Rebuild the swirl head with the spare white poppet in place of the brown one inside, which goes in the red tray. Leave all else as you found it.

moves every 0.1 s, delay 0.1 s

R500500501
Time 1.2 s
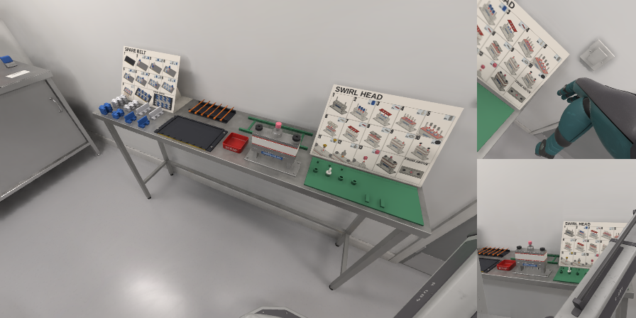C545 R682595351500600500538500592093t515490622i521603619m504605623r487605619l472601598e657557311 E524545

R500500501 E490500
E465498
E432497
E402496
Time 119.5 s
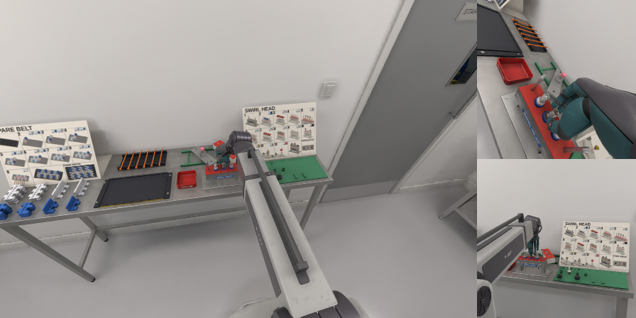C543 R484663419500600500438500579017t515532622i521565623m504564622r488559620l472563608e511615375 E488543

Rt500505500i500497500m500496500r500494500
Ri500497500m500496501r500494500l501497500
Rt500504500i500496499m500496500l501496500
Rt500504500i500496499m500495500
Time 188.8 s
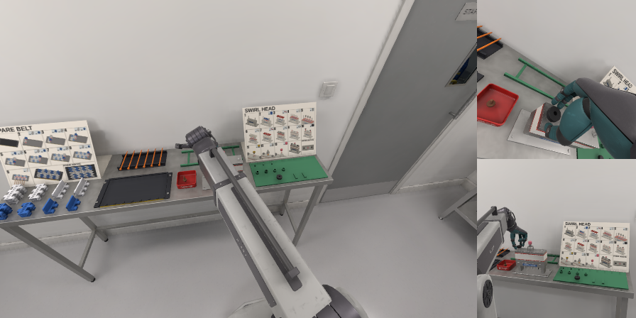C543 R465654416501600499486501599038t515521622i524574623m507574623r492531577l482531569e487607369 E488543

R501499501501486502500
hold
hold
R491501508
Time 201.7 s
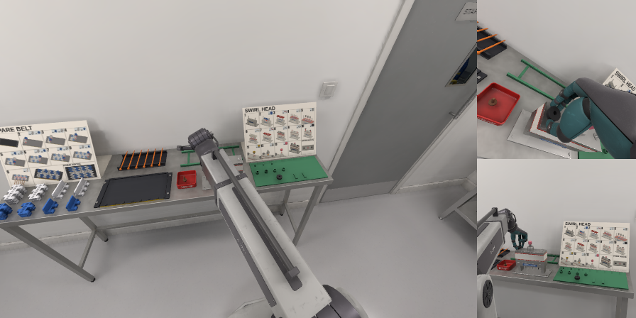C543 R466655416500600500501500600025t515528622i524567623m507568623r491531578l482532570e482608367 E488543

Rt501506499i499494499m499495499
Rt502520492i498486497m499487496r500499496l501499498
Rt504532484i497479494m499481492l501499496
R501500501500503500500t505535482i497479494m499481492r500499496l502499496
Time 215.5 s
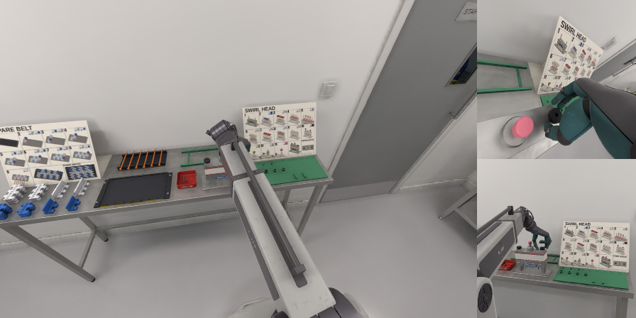C543 R501654423501600499544501590038t515521622i524574623m506574623r492531577l482532569e503607373 E488543

R501500498500443501500
R501499499501447501500l500500501
R501499501502466502500
R501499501501486502500
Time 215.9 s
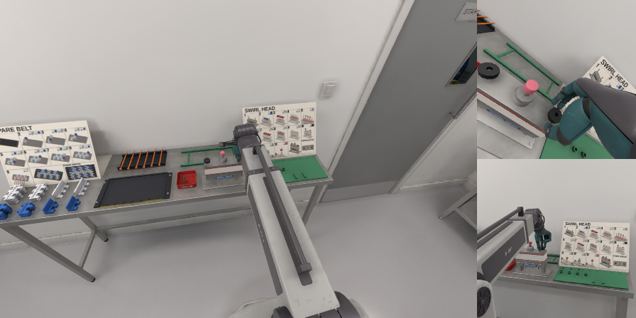C543 R501653423501600500467500595038t515521622i524574623m506574623r492531578l482532570e518607373 E488543

hold
hold
R492502507
R485503514
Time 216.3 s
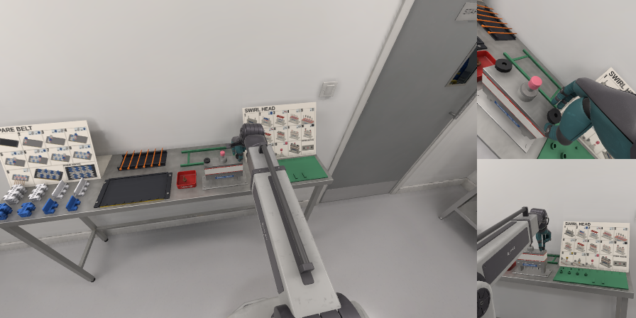C543 R501653423500600500465499594038t515521622i524574623m506574623r492531578l482532570e518607374 E488543

R484502518
R489500518
R497500518500500500500t499507499
R504500518t498508499
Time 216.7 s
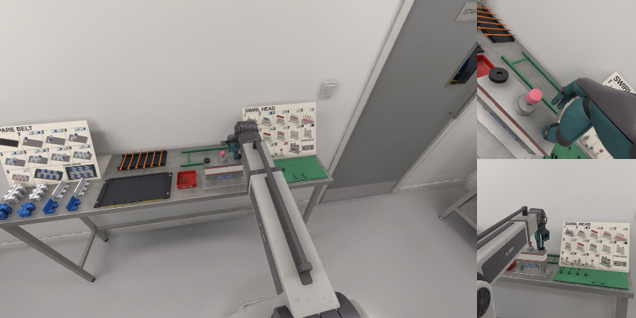C543 R495654429500600500465500594043t517516623i524574623m506574623r492531578l482532570e514608381 E488543

R512500515t496508499
R518501510
R521501502t493501500
R519501494t493497500
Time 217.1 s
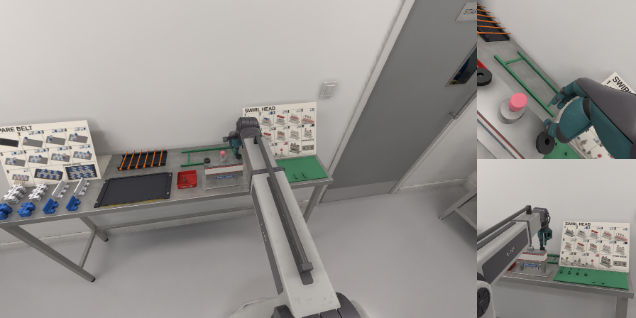C544 R499654434500600500465500594031t518528621i524574623m506574623r492531578l482532570e519607385 E488543

R513500487500500500500t495494501
R506500483t497492501
R497500483t500490502
R489500485t502490502
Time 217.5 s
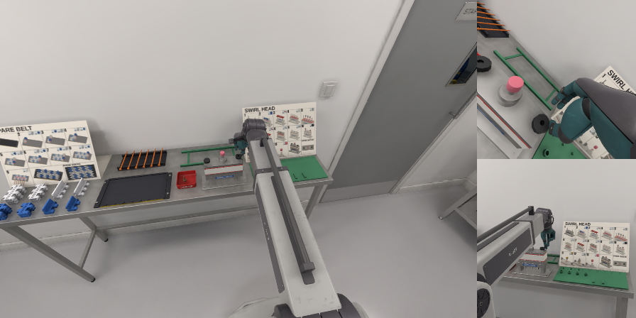C544 R503654429500600500465500594033t509527621i524574623m506574623r492531578l482532570e520608379 E488543

R484500491t506492501
R481500498t510496501
R482501507t512502500
R487501514t510506500
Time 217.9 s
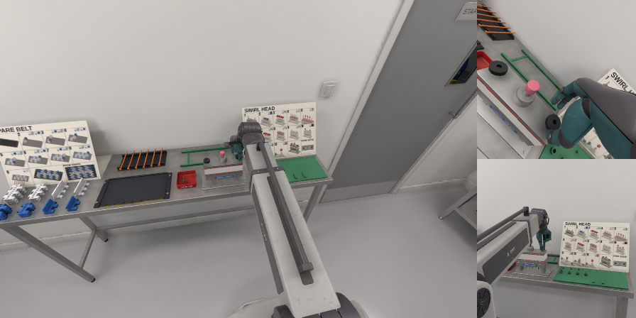C543 R497654426500600500465500594047t512512623i524574623m506574623r492531578l482532570e515608378 E488543

R496501519t505509499
R504500519t501508499
R512500514t498505499
R517500508t495505499
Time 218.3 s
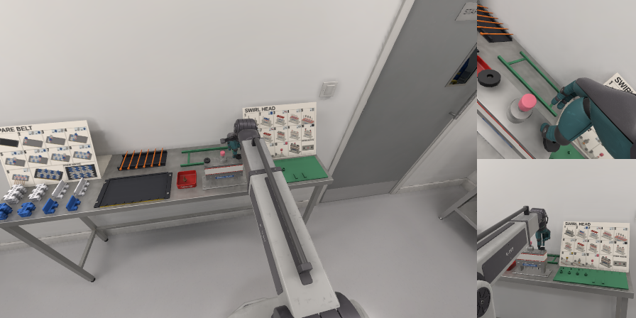C543 R496654433500600500465500594039t522520622i524574623m506574623r492531578l482532570e515608384 E488543

R520500501t493502500
R519501494t491498501
R513501487t492493501
R506501482t494490502
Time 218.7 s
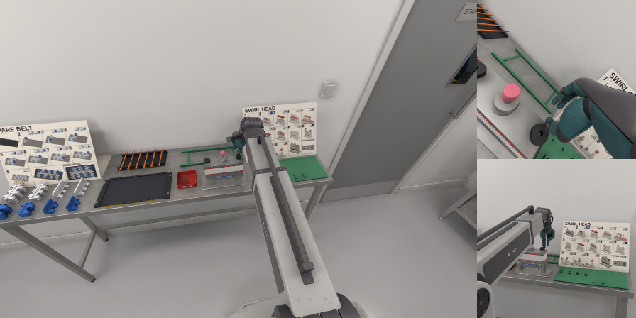C544 R502654433500600500465500594029t515530620i524574623m506574623r492531578l482532570e521608383 E488543

R497501482t498488502
R489501485t501489502
R483500491t505491502
R481500498t509496501
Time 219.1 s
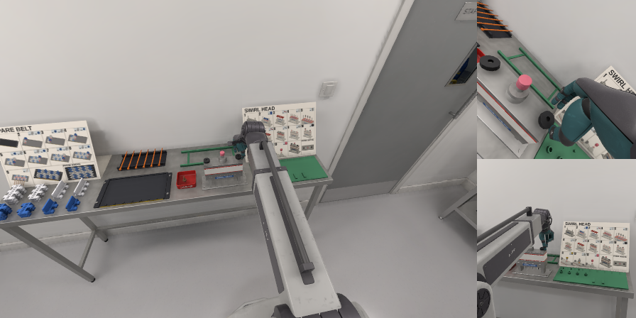C544 R501654426500600500465500594042t506517622i524574623m506574623r492531578l482532570e518608377 E488543

R483500507t511502501
R488501514t510507500
R495501518t506509499
R503500518t502511499
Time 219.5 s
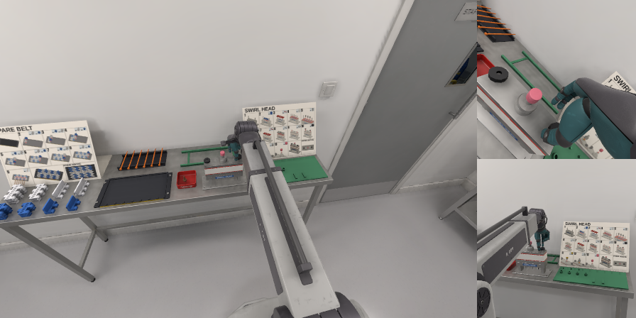C543 R495654429500600500465500594047t519512623i524574623m506574623r492531578l482532570e514608382 E488543

R512500514t498509499
R517500509t496507499
R520501501t493503499
R519501494t492499500
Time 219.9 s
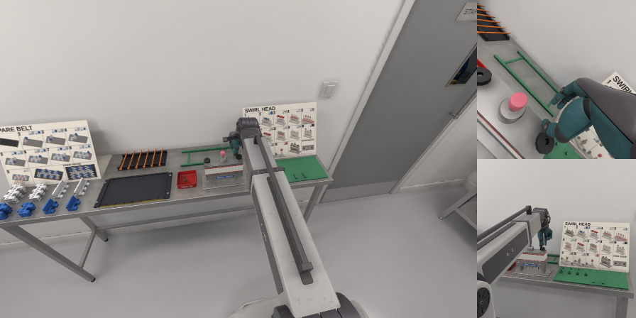C543 R499654434500600500466500594032t521527621i524574623m506574623r492531578l482532570e518608385 E488543

R513501486t492495501
R506501482t495491502
R497501482t498489502
R489501485t501488502
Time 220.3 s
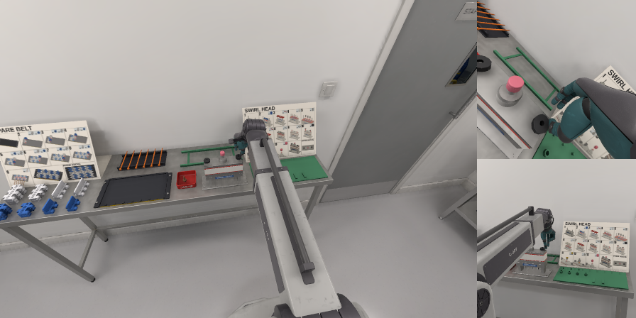C544 R503654428500600500465500594032t508527620i524574623m506574623r492531578l482532570e520608379 E488543

R483500491t506489502
R480500497t511494502
R482500506t512501501
R487501514t510507500
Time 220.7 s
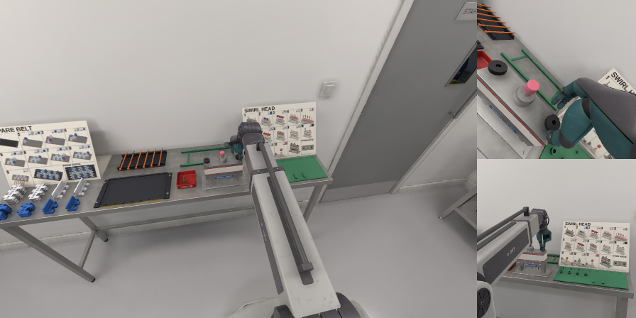C543 R497654426500600500465500594048t512511623i524574623m506574623r492531578l482532570e515608378 E488543

R495501518t506509499
R504501518t502510499
R512500514t500507499
R517500508t496505499
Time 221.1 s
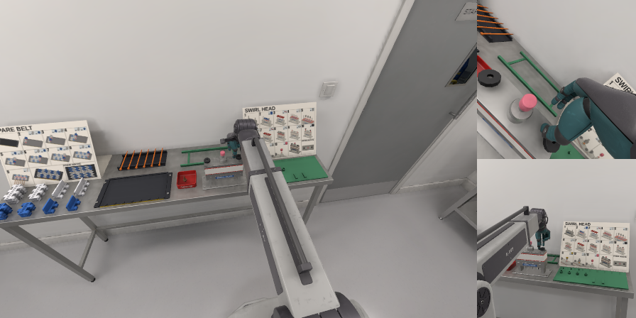C543 R496654433500600500465500594039t522521622i524574623m506574623r492531578l482532570e515608385 E488543

R519500500t495502499
R518501493t493498500
R513501487t492494501
R506501483t494490502
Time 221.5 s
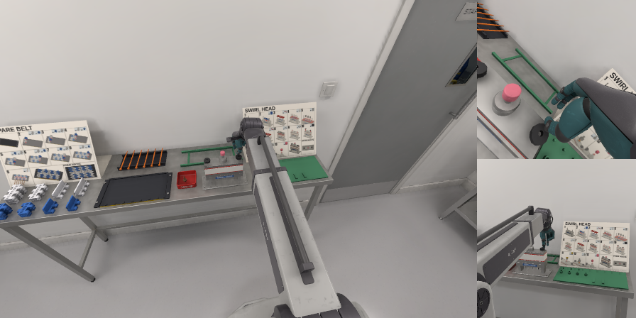C544 R502654432500600500465500594028t517531619i524574623m506574623r492531578l482532570e521608383 E488543

R497501482t497487503
R491501483t501486503
R493501483t506487503
R498500484t510493502
